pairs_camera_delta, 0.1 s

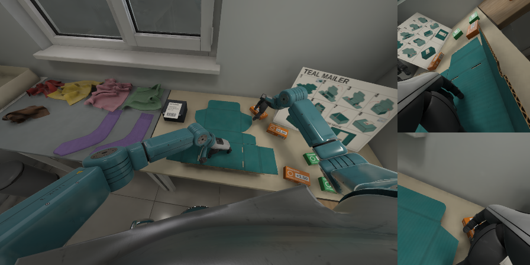R 303 -104 707, -33 55 77, 32 -70 64, 49, tips 17 4 125, 15 91 125, 6 44 75. L 102 107 656, 1 56 83, -97 21 -13, 59, tips 15 5 124, 15 -94 125, 6 -44 73. Base. Head -13 56. Camera 617, 0 -57 -82

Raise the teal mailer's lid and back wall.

R: position x=+13 y=+12 z=+6 rotation rx=+4.0 ry=-5.2 rz=+7.5 grip=+1 thumb thumb_x=-2 thumb_y=+0 thumb_z=+0 index index_x=+0 index_y=+0 index_z=+0 middle middle_x=+0 middle_y=+0 middle_z=+0 | L: position x=-5 y=+10 z=+12 rotation rx=-0.1 ry=-0.6 rz=+0.2 grip=-15 thumb thumb_x=+0 thumb_y=-5 thumb_z=+1 index index_x=+0 index_y=+1 index_z=+0 middle middle_x=+0 middle_y=+0 middle_z=+0 | base forward=+0 left=+0 turn_left=+0.0
